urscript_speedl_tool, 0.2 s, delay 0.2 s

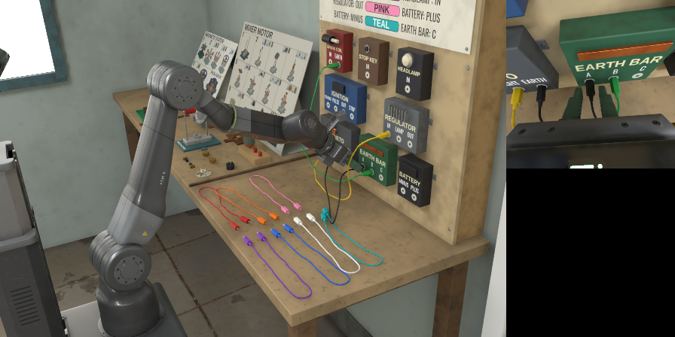R 250 635 1356, 68 68 28, 39 0 -92, 26. Base. Camera 1541, -3 42 91, 100 6 0

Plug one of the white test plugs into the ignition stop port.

speedl(in_tool([-0.006, -0.002, -0.078, 0.03, -0.06, -0.04]), a=5)
rq_move(195)
set_base([0.000, 0.000, 0.00])
